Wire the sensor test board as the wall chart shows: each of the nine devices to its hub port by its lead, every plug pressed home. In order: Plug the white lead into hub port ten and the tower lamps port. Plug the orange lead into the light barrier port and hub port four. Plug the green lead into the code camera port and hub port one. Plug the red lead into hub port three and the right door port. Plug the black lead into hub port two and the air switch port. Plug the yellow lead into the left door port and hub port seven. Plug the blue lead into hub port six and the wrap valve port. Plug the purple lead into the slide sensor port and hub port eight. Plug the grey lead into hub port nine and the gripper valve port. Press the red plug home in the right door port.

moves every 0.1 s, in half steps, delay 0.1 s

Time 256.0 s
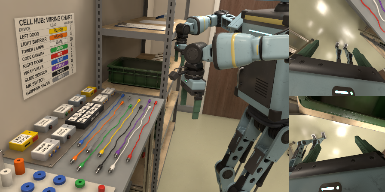C521 R565598659499600501480499598110e632526691 L549596465500600500480500598110e614525426

hold
B501501499
B502505496
B504510492
B507515488
B509519484
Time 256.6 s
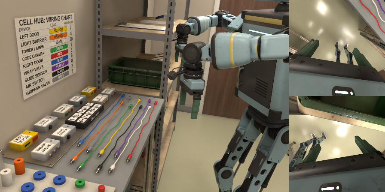C521 R566598658499600500481500598110e633526689 L548596465500600500481500598110e612525424

B511523481
B512526478
B514529475
B516532472
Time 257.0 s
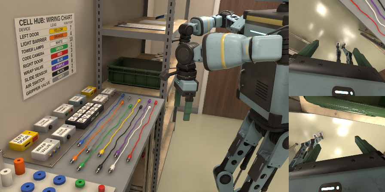C521 R569598652499600500487499599110e639526680 L541596460500600500487500599110e603525417

B517534471
B517536470
B517537469
B518537469
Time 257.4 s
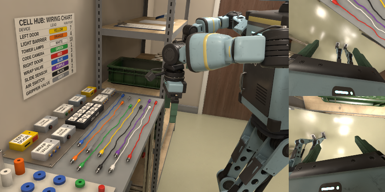C521 R574598644499600501495499600110e646526666 L529597455500600500496500600110e587525406

B518536470
B517535470
B516533471
B515530474
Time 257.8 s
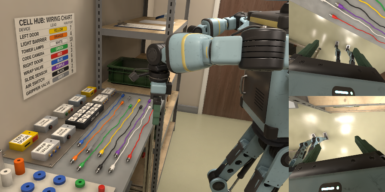C521 R579598634499600501505499600110e653526649 L516597450500600500505500600110e570525396

B513527477
B511525479
B510521482
B508517486
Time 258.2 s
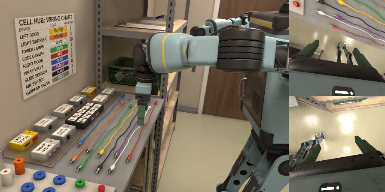C521 R582598627499600501512499599110e657526636 L506597448500600500512500599110e555525390

B506512489
B503508493
hold
B503503498
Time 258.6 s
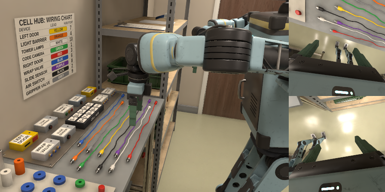C521 R584598623500600501516499599110e658526630 L501597447500600500516500599110e549525388

B507507495
B512513491
B517519487
B522523483
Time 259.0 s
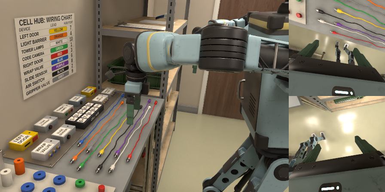C521 R583598622499600501517500599110e657526627 L498596447500600500517500598110e544525386

B525526481
B528530479
B530532477
B532534474
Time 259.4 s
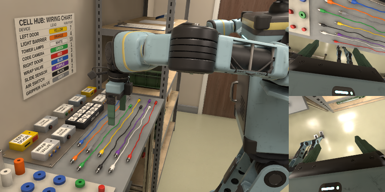C521 R578598615499600501522499597110e653526616 L484596445500600500523500597110e526525382

B534535474
B534536474
B533535474
B532534475
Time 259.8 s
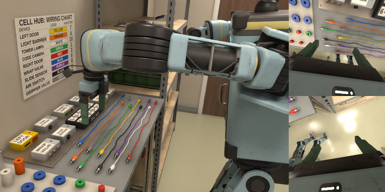C521 R571598606500600501530499595110e646526601 L464596444500600500530500595110e502525378

B530532477
B527529479
B524525482
B520521485
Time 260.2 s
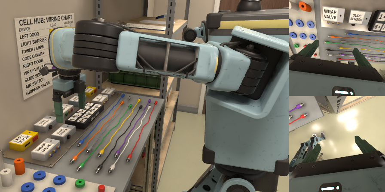C521 R564598598500600501537499593110e639526588 L446597444500600500537500593110e479525376

B515516488
B511512491
B506506495
hold
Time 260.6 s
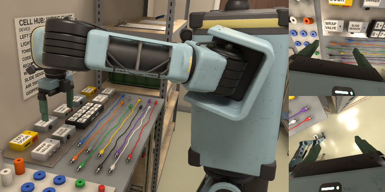C521 R561598594500600501540499591110e635526582 L436597445500600500541500591110e466525376

hold
hold
hold
hold
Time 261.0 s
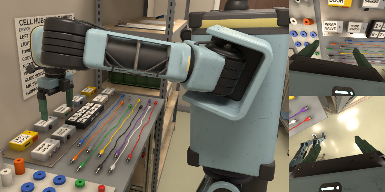C521 R561598594500600501541499591110e635526582 L436596446500600500541500591110e466525376

hold
hold
hold
R492506480497496496460 L508508506508492493460
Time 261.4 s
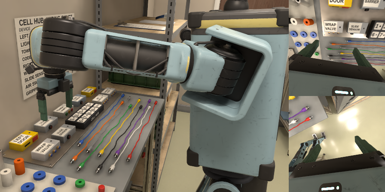C521 R561598594500600501541499591110e635526581 L436596445500600500541500591110e466525376

R480514459495492493460 L516516513517482484460
R471520443494488490460 L521522515522474478460
R468520435495486488460 L524520519525468472460
R468520435495486488460 L528518521524464470460
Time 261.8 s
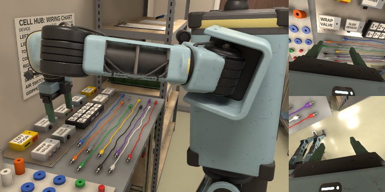C521 R557601587504600498536501593074e630531584 L439599448510599511529486595079e466529373

R470520440494486490460 L528516521522464469460
R471518443494484490500 L528514521521462468470
R473516446496484491500 L524510519517462466500
R473516451497486492500 L522508518515462465500
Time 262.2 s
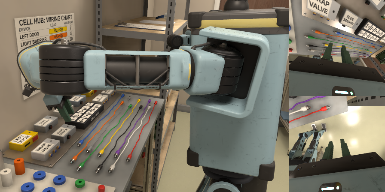C521 R550605573513599494525502597020e619544588 L445603452527591532497468595021e467536368

R475516456496486494500 L521506517514460467500
R476514459498486495500 L521504517512458468500e509516478
R480512461498486495500 L521500517512460468500
R479512462498488495500 L519500516510460467500
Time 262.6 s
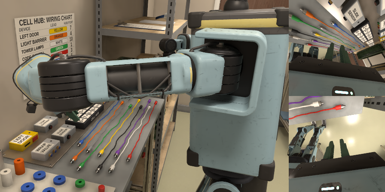C521 R544608563518598494515503599020e608554588 L449604456536579550460465585020e468541364

R480514465497488496500 L517502515508460466500
R480512468499488497500 L512500515508460466500
R481510470499488497500 L513498513508460466500
R480510472499488497500 L512498513506460465500
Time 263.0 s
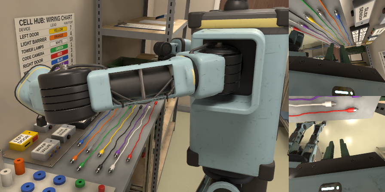C521 R540611556522597495505504600020e599561587 L453604459537566566429474566020e470545359

R480510472501488498500e462508494 L512498513505460464500
R482510473501488498500e463498497 L512498513505460464500
R482508478501490498500e466502496 L510498512504460466500
R484508478501490498500e467508494 L508498511504460466500
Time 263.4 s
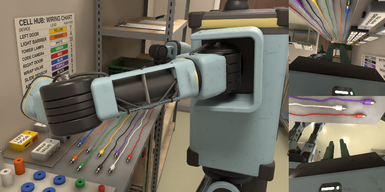C521 R535613550524597497496504600020e591564586 L456603462531554578408495540020e473548355

R485506481501488498500e470506494 L509498509504460466500
R485506481501488498500e470502494 L509496509504460466500
R485508481501488498500e470500494 L507496508502460465500
R486508484501488498500e471500495 L507500508500460464500
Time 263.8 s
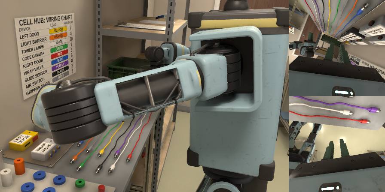C521 R532615545526597500488504599020e583565585 L457603464519546587403520511020e475549350

R487506487501488498500e472498493 L505498507502460465500
R487506487501488498500e472496493 L505500507502460465500
R487506487503488499500e472496493 L506500505501460467500
R488506489503488499500e472496493 L506500505499460466500
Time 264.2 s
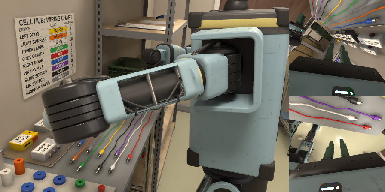C521 R529616542527596503479503598020e577565583 L459603466504543590413545482020e476547348

R489506490502488496500e474494494 L504500504499460466500
R488504492502486496500e474492494 L505502503497460465500
R488504492504486497500e474492494 L506504501497460465500
R490506493504486497500e475492492 L506504501497460465500
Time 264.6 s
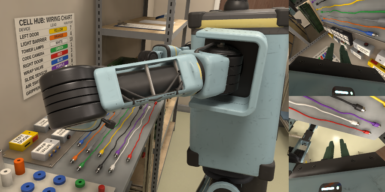C521 R526618540529595507470502595020e571564582 L460603467488545588437565458020e475541350

R489506495502486496500e475492492 L507506499497460465500e490488515
R488504496503486495500e475490492 L508504497495460466500
R490504497503486495500e475490492 L509508496493460465500
R491502500503484495500e477488493 L509506496492460467500
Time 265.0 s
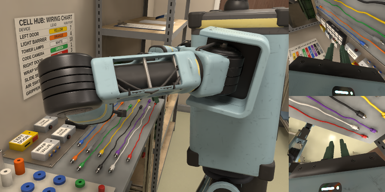C521 R524619539531594513460501592020e566562580 L462604466475553581471576441020e472537354

R491506500503484495500e477488493 L513512493489460468500
R493504501504484493500e475484492 L512510490488460470500
R493504501504482493500e472478493 L513510488487458469500
R492504503504482493500e472474493 L515512488484460470500
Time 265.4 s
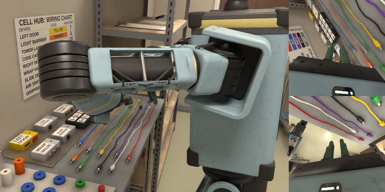C521 R522620539533592519449501586020e560559579 L464606464466566567510573433020e470534360

R493504505505480491500e471474490 L516514486481460470500
R492504507505480491500e472472488 L518514482478460473500
R494506508505480491500e472472488 L520518479475460474500
R495504509505478491500e472474488 L521518477473460478500
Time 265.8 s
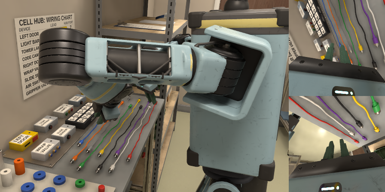C521 R520621540536589526437502578020e554553577 L467609461465582545545557432020e467529369

R495504511505478489500e475482487 L522518475471462478500
R495506513507478490500e476484486 L523518471467464481500
R495506513507476490500e475478483 L525520468462464486500
R495506513510474489500e475484483 L524522465459464488500e493506568
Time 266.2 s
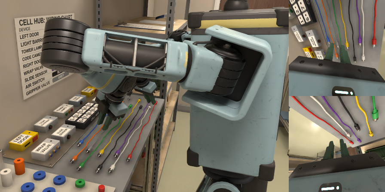C521 R519622542537585536425505566020e548549574 L472613455470594516572534439020e465526381

R495506513512472490500 L525522463459468493500
R495510515513472493500 L526524462457470496500
R495508515512474495500 L526524462455470500500
R495510515513474496500 L527526460453472501500
